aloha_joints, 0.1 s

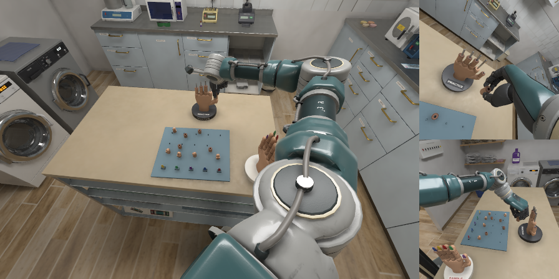R joints 73 78 -86 86 48 -66 79, 529 -556 209, 0 -2 -100, 53 -85 2, 9, tips 15 36 124, 24 61 125, 6 59 125, -10 42 56, -22 42 51. Torso joints 883. Base. Camera 103 -61 716, 41 -44 -80, -73 -68 0
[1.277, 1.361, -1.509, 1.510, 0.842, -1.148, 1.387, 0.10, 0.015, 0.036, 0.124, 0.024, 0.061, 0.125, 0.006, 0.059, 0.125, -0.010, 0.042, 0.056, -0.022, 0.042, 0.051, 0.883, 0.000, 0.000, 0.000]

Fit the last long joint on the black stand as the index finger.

[1.347, 1.274, -1.471, 1.286, 0.932, -1.080, 1.109, 0.00, 0.016, 0.048, 0.120, 0.022, 0.054, 0.123, 0.006, 0.054, 0.123, -0.010, 0.043, 0.056, -0.022, 0.042, 0.051, 0.883, 0.000, 0.000, 0.000]
